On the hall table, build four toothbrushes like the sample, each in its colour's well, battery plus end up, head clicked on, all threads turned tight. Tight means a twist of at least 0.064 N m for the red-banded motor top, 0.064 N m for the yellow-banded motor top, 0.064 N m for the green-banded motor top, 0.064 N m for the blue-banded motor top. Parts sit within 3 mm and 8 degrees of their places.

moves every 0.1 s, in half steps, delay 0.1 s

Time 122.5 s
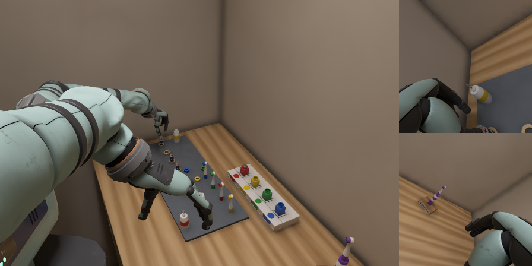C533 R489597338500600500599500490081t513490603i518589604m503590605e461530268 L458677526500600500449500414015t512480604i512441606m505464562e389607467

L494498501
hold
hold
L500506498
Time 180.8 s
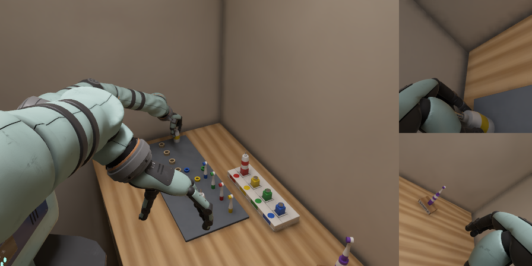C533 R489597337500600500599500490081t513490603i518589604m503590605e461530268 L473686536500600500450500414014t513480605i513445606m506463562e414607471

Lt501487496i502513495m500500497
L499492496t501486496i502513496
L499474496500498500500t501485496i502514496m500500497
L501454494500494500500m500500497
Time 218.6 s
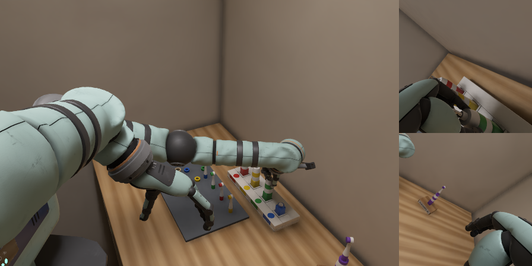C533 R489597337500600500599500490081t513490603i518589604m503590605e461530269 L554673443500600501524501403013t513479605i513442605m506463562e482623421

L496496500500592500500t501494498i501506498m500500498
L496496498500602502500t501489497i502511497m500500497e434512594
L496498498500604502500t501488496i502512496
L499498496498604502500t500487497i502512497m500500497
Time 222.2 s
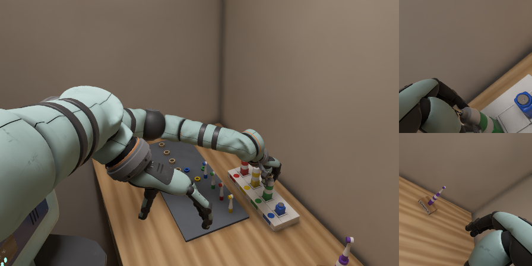C533 R489597338500600500599500490081t513490603i518589604m503590605e461530268 L553674443498600501408499461010t513476604i513443605m505463558e459619453

L498496500498606500500
L498496502498604500500
L500496502498606500500m500500498
L500494500498606500500
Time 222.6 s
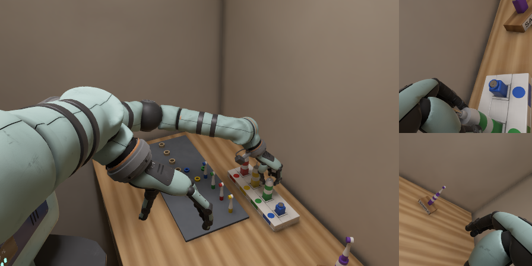C533 R489597338500600500599500490081t513490603i518589604m503590605e461530268 L553674443498600502408498539010t514476604i512443605m505463556e463618451

L499494494498584498500m500500498
L497494492498542498500
Lt496488496i502513496m500499498
hold
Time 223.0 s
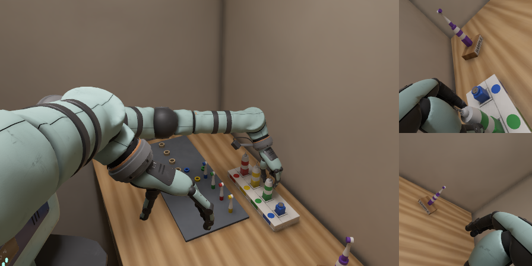C533 R489597337500600500599500490081t513490603i518589604m503590605e461530268 L554674443500600500437500578010t516476604i512443605m505463554e471617444

hold
Lt497494499i501507499
Lt500500501i500500501m500501501
Lt500501500i500499500
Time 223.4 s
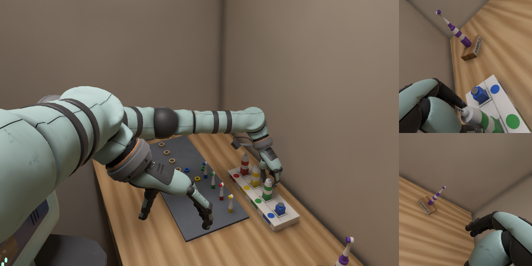C533 R489597338500600500599500490081t513490603i518589604m503590605e461530268 L553673443500600500437500577012t516477605i512443606m505462553e472617444

Lt500501500i500498500
Lt500501499i500498499
Lt500502500i500497500
Lt498506500i500495500m500500503
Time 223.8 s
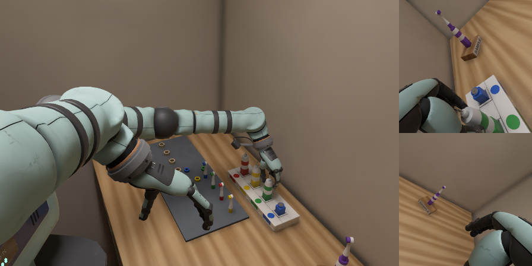C533 R489597337500600500599500490081t513490603i518589604m503590605e461530268 L553673443500600500437500578015t516479604i512440605m505463554e472617443

L496496498t497506500i500496500m500500505
Lm500501506
Lt498502500i501500500m500500505
Lm500500504
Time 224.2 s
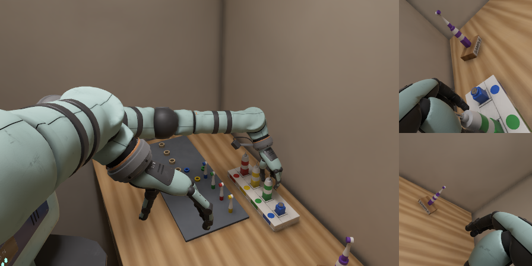C533 R489597338500600500599500490081t513490603i518589604m503590605e461530268 L553673443500600500437500578022t514484605i512436605m505464560e472617444

hold
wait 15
Lt500494500i500505500
hold
Li500505500
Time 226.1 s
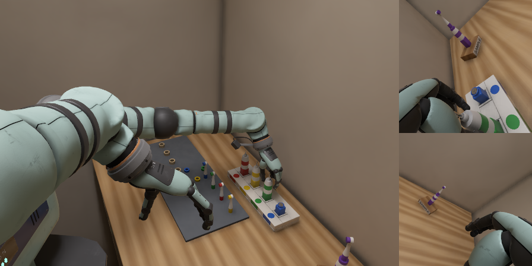C533 R489597338500600500599500490081t513490603i518589604m503590605e461530268 L553673443500600500437500578017t513481605i513440605m505464562e472617444

Lt500495500i500505500
Lt499496500i499505500
Lt499500500i499501500
Lt500495498i501505498
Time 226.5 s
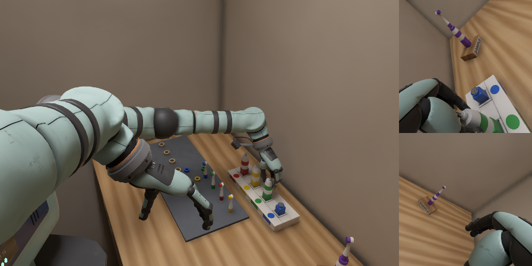C533 R489597338500600500599500490081t513490603i518589604m503590605e461530268 L553673443500600500437500578013t513479605i512443606m505464562e472617444

Lt501489497i502510497m500500498
Lt501486496i502513496m500500497
hold
Lm500500497
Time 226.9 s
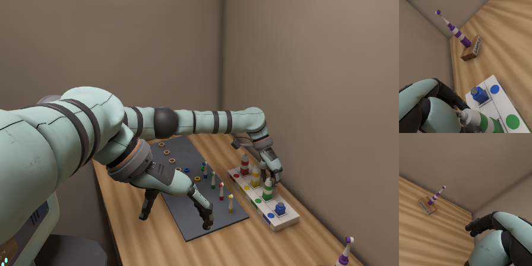C533 R489597338500600500599500490081t513490603i518589604m503590605e461530268 L553674443500600500437500578011t513477604i513444605m505464559e472617444

hold
Lm500500497
hold
hold
Lm500500498
hold
hold
Lm500499498
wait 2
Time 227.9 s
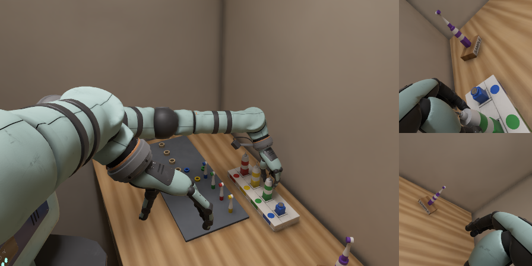C533 R489597338500600500599500490081t513490603i518589604m503590605e461530268 L553674443500600500437500578011t513477604i513444605m505463553e472617444

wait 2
Lt501493498i501507498m500500501
Lt500504500i500496500m500500502
Lt500505500i500495500m500500503
hold
Lt501502500i499498500m500500502
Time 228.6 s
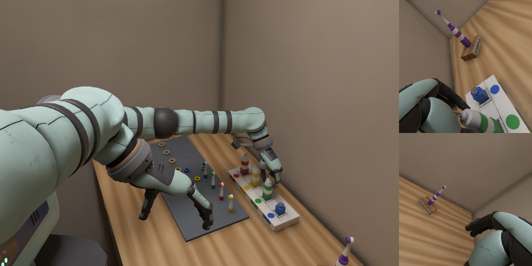C533 R489597338500600500599500490081t513490603i518589604m503590605e461530268 L553673443500600500437500578018t513481604i513440605m505463556e472617444

hold
Lt501499500i499501500m500500501
Lt501493499i501507499m500500501
Lt501486498i502514498
Lt501482496i503518496m500500501
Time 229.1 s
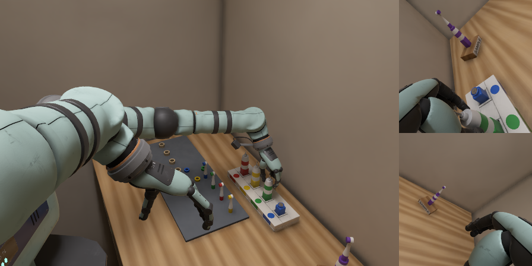C533 R489597338500600500599500490081t513490603i518589604m503590605e461530268 L553673443500600500437500578012t514478604i513443605m505463557e472617444

Lt497485496m500500501
Lt497485496
Lt497484496i503516495m500500501
Lt497483496i504516495
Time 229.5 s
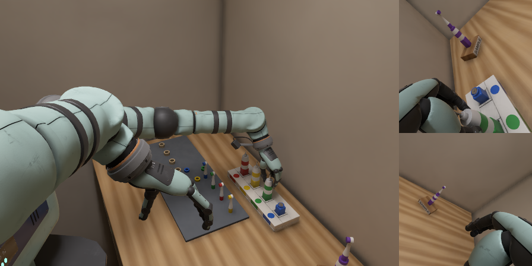C533 R489597338500600500599500490081t513490603i518589604m503590605e461530268 L553673443500600500437500577011t513477604i514444605m505463558e472617444

Lt497482496
Lt496481495i503517494
Lt496481496i502518495
Lt496480496
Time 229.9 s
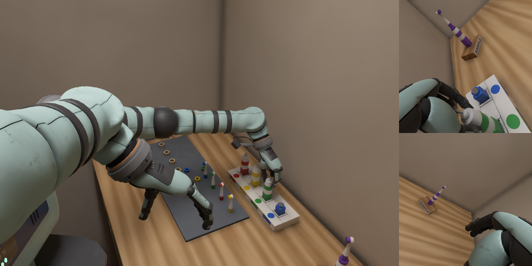C533 R489597338500600500599500490081t513490603i518589604m503590605e461530268 L553673443500600500436500577010t512477605i520445605m505463558e471617444

Li499518495
Lt497485497i499513496
Lt492491498i502507498
Lt487497498i505500499
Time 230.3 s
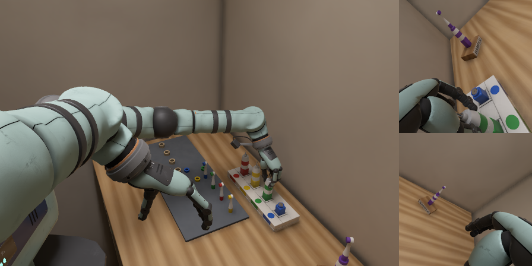C533 R489597337500600500599500490081t513490603i518589604m503590605e461530268 L553673443500600500437500577008t510476606i525448605m505463559e472617444

Lt487498498i504498500
Lt496502498i499494500
Lt506506499i492492500
Lt512507500i487493500
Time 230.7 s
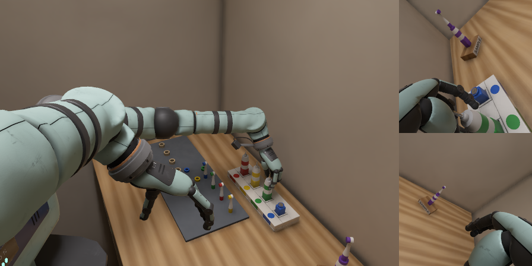C533 R489597338500600500599500490081t513490603i518589604m503590605e461530268 L554674443500600500437500578011t501477604i525443605m505463559e472617443

Lt501500500i499500500
Lt500500501i500501500m500500501
Lt506502500i495499500m500501504
hold
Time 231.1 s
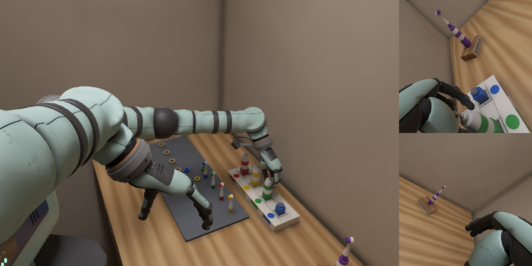C533 R489597338500600500599500490081t513490603i518589604m503590605e461530268 L553673443500600500437500578015t506480605i519441605m505463560e472617444

hold
Li497499500
L496490498t501503500i499497500
L492474497t500504500i499496500
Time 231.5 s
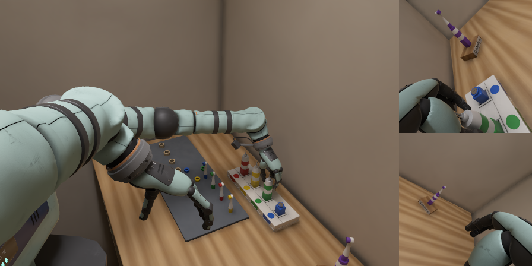C533 R489597338500600500599500490081t513490603i518589604m503590605e461530268 L553673443500600500437500578018t512482605i513439605m505464562e471617444

L482460500t500504500
L451458506500498500500
L420464510500496500500
L402476514500496500500
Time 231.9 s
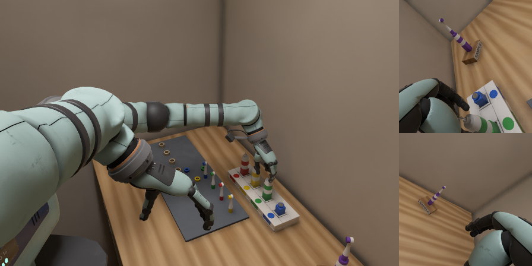C533 R489597337500600500599500490081t513490603i518589604m503590605e461530268 L544666444500600501436499576024t512486605i513436605m505464562e458616456

L393484515498496500500
L392490513498496502500
L394494513
L396498513498496502500
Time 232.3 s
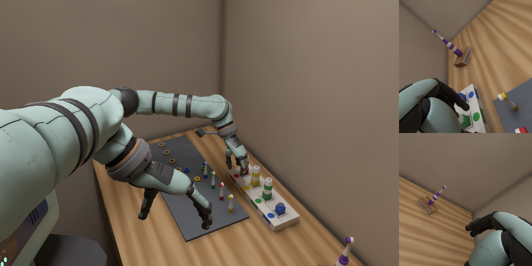C533 R489597338500600500599500490081t513490603i518589604m503590605e461530268 L521664447500600501433500575024t512486605i513436605m505464562e435609468

L394500513
L394504513500496502500
L395512515500496502500
L407522515500496500500
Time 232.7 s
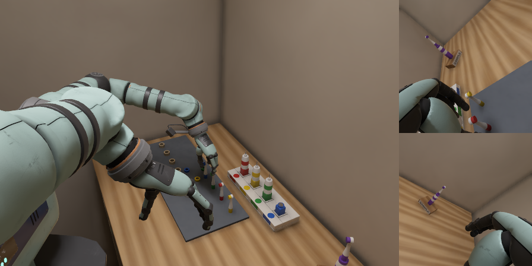C533 R489597337500600500599500490081t513490603i518589604m503590605e461530268 L498665450500600500431500572024t512486605i513436605m505464562e414602472

L426530511
L455532506
L479530503500498502500
L492516501
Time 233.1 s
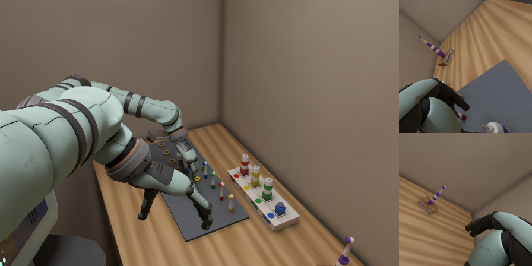C533 R489597337500600500599500490081t513490603i518589604m503590605e461530268 L488673452500600500430500571024t512486605i513436605m505464562e405605471

hold
hold
hold
L498512498
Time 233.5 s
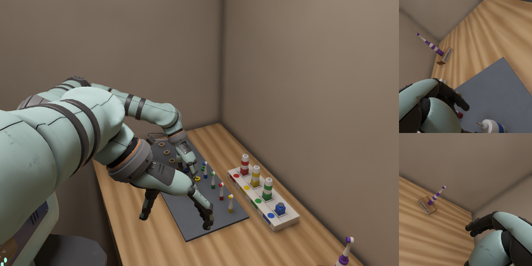C533 R489597338500600500599500490081t513490603i518589604m503590605e461530268 L487673452499600500429499571024t512486605i513436605m505464562e405605471

L498530498
L498542498
L498546498t500496500i500503500
L498534498500500498500t500493500i500505500
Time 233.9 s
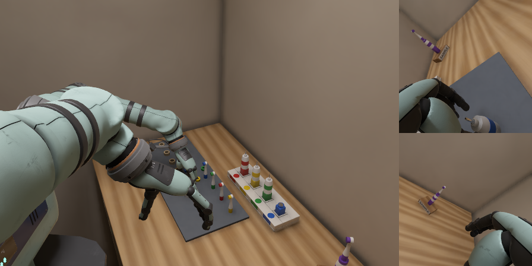C533 R489597338500600500599500490081t513490603i518589604m503590605e461530268 L487683452499600500430499571023t512485605i513436605m505464562e406612469

L498518498i500505500
L496506500t500494500i500505500
Lt500495500i500505500
Lt500495500i500505500
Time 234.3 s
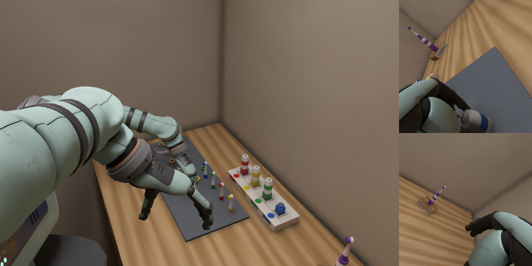C533 R489597337500600500599500490081t513490603i518589604m503590605e461530268 L487686452500600500430500571013t512478605i513442606m505464562e406614468

Lt500498499i500503499
Lt501493498i501507498m500500499
Lt502488496i502512496m500500497
L498494498t502486496i502513496
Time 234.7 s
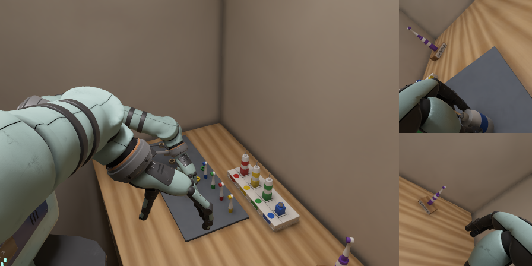C533 R489597338500600500599500490081t513490603i518589604m503590605e461530268 L487686452500600500430500571011t513477604i513443605m505464561e406614468

L498482498500496500500t501487496m500500497
L500468498500490500500m500500497e497468510
L502456498500480500500e494452513
L506448497500470500500m500500497e492444513
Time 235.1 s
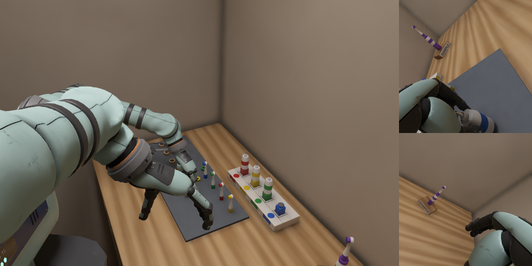C533 R489597338500600500599500490081t513490603i518589604m503590605e461530268 L488680452500600500424500565010t513477604i513444605m505464558e405608470

L513444492500464500500e501444510
L520446488500464500500e513440510
L530452486500464500500m500500498
L536460482500464500500
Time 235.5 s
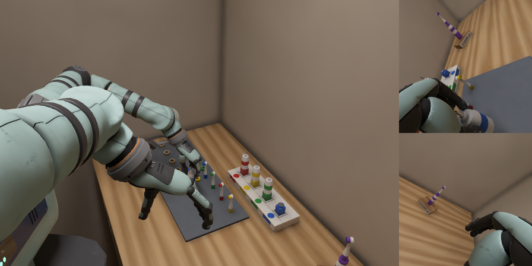C533 R489597337500600500599500490081t513490603i518589604m503590605e461530268 L493669450499600500409499542010t513477604i513444605m505464555e408594472

L543466481500462500500
L547476480498462500500m500499499e536500503
L551482480498462498500
L551486480500462498500
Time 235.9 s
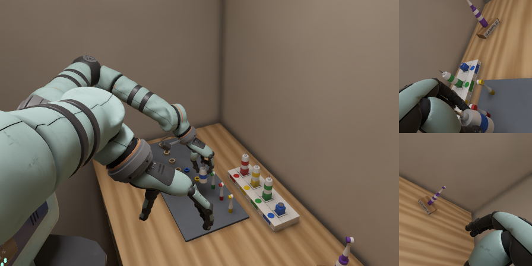C533 R489597337500600500599500490081t513490603i518589604m503590605e461530268 L503664447499600500401499515011t513477604i513444605m505463554e416592473

L551492480500462498500
L551494480500462498500
L551496480500462500500
L551496478500462500500
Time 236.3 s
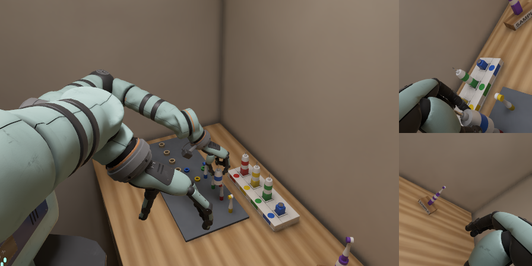C533 R489597338500600500599500490081t513490603i518589604m503590605e461530268 L515664443499600500401499486011t513477604i513444605m505463553e427604471

L553496478500462498500
L553496478500462498500
L551496478500462500500
L549496480500462500500
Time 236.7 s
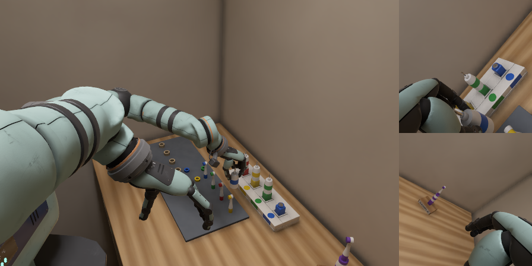C533 R489597338500600500599500490081t513490603i518589604m503590605e461530268 L527664438499600500409499458011t513477604i513444605m505463553e440615464

L551494480500462498500
L551496480500464498500
L551496480500464500500
L551496478500462500500
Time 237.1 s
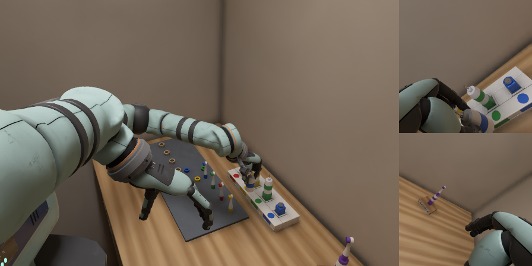C533 R489597338500600500599500490081t513490603i518589604m503590605e461530268 L539664434499600499425499434011t513477604i513444605m505463553e455623454

L551498478502462498500
L551500480502464498500
L549500480500464500500
L549502480500464500500
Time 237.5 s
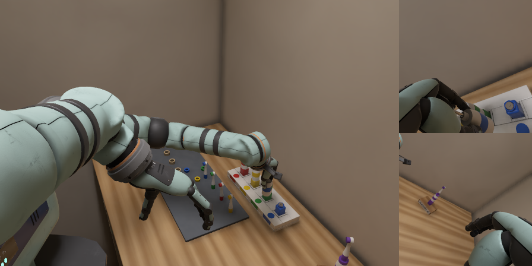C533 R489597337500600500599500490081t513490603i518589604m503590605e461530269 L551664430499600500446499416011t513477604i513444605m505463553e470626440

L545506481500466498500
L536510484502470498500
L521514491502478498500
L509516495500488498500
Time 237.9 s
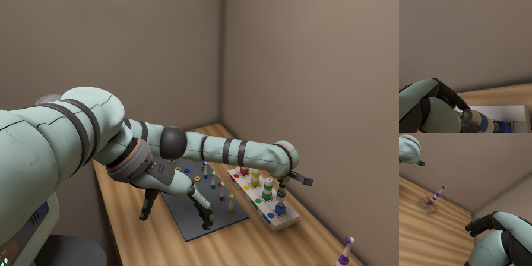C533 R489597337500600500599500490081t513490603i518589604m503590605e461530269 L560667427499600500466500406011t513477604i513444605m505463553e480624426

L500510498500494500500
hold
L496496500500500498500
hold
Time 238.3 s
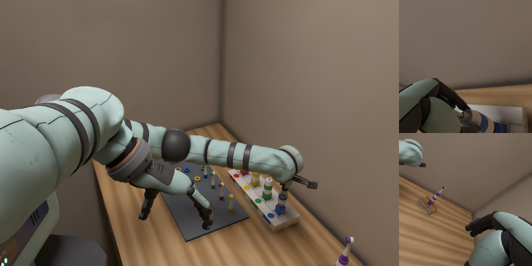C533 R489597338500600500599500490081t513490603i518589604m503590605e461530269 L560668427500600500469500405011t513477604i513444605m505463553e480624425

L498496498
hold
hold
L496502500
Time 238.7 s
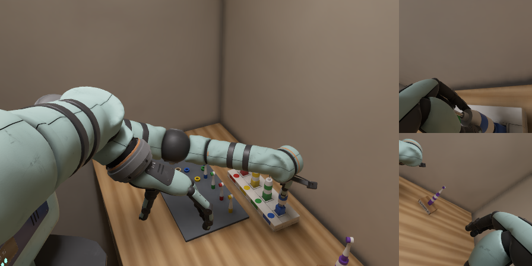C533 R489597337500600500599500490081t513490603i518589604m503590605e461530269 L561669427500600500469500405011t513477604i513444605m505463553e480624425

L496508500
L496508498
L496508498
L496508498
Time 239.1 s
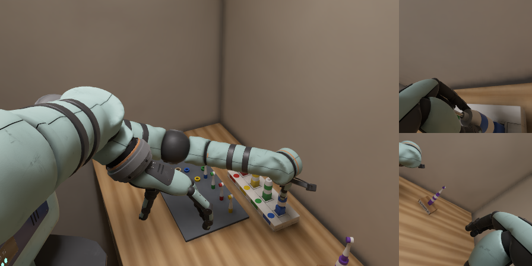C533 R489597338500600500599500490081t513490603i518589604m503590605e461530269 L560671427500600500469500405011t513477604i513444605m505463553e480625425

L496506498
hold
hold
hold
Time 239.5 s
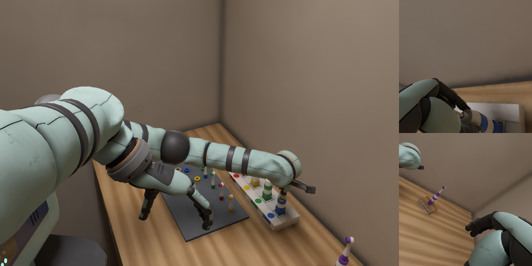C533 R489597337500600500599500490081t513490603i518589604m503590605e461530269 L560672427500600500469500405011t512477604i513444605m505463553e480625424

L500498500500540500500
L500498500500582500500
L496496501500596500500
L496496501500596500500e461478574
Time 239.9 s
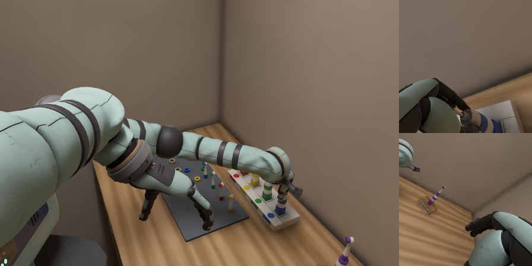C533 R489597337500600500599500490081t513490603i518589604m503590605e461530269 L560672427500600501429500430011t512477604i513444605m505463553e473625436

L498498500500598500500
L500498498498598502500
L499496496498598500500
L498496498498598500500
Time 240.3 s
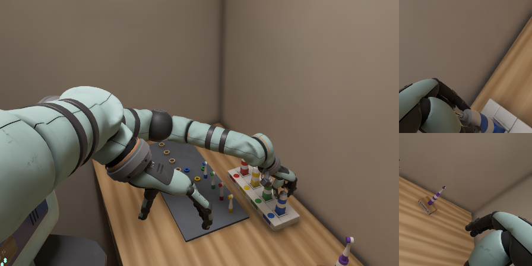C533 R489597337500600500599500490081t513490603i518589604m503590605e461530268 L560673427499600501400499496011t513477604i513444605m505463553e467619447

L498496500498596500500
L500496500498596500500t502490498i501509498m500500499
L500496500500596500500t500497499i500503499m500500499
L499496496500590498500t499500500i500499500m500500501
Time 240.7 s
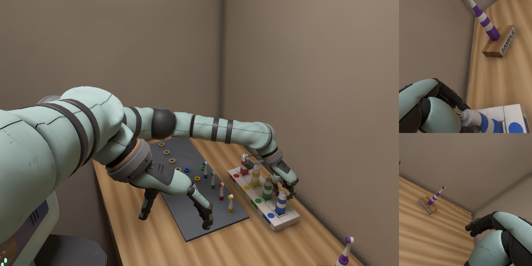C533 R489597338500600500599500490081t513490603i518589604m503590605e461530268 L561673427499600501423498564012t513477604i513443605m505463553e473618442

L497496494498558498500t499501500i500499500m500500501
L497496494500514500500t499502500i500498500
L496496500502462500500t499502500i500498500
L496498503502422500500t499503500i500497500
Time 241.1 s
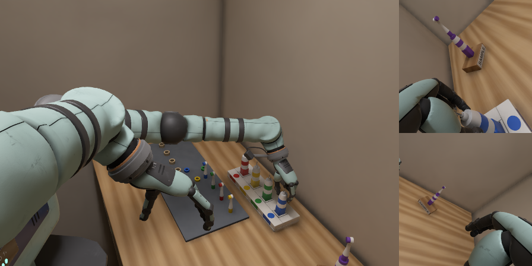C533 R489597337500600500599500490081t513490603i518589604m503590605e461530269 L561673427499600501431499572015t513480604i513441605m505463554e475618439

L494498499500408498500i500498500
L497496496500406498500t500503500m500500501
L499496496498404498500i500499500m500501504
L499496496498402498500m500501505
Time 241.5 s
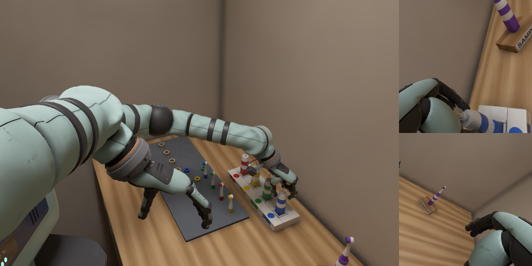C533 R489597338500600500599500490081t513490603i518589604m503590605e461530268 L560673427499600501400499510019t512483604i513439605m505463555e467617448

L498496498500402500500
L500496500500404500500
L498496502502404498500
L498496502502402500500t500497500i500502500m500500504
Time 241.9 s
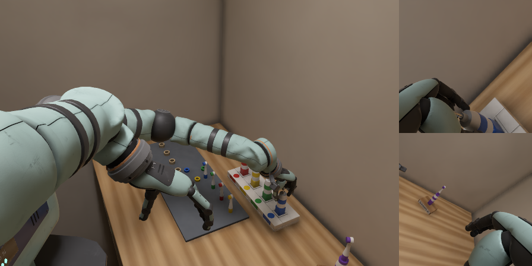C533 R489597338500600500599500490081t513490603i518589604m503590605e461530268 L561673427500600500419500441019t512483604i513439605m505464559e472621441

L496496500502402500500t500495500i500504500
L496496498502410500500
L497496496502444502500t500496500i500504500
L495498495502486502500t500496500i500504500
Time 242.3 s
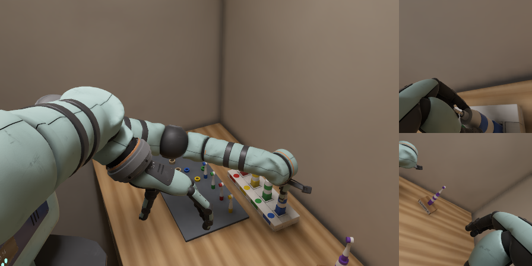C533 R489597337500600500599500490081t513490603i518589604m503590605e461530269 L561673427500600500467500406013t512479604i513442605m505464562e480623426

L496498500500536500500t501500500i501500500
L496498501500576500500t501495499i501505499m500500499
L496496500500594500500t501490497i501510497m500500497
L496496498500598502500t500487497i501512497
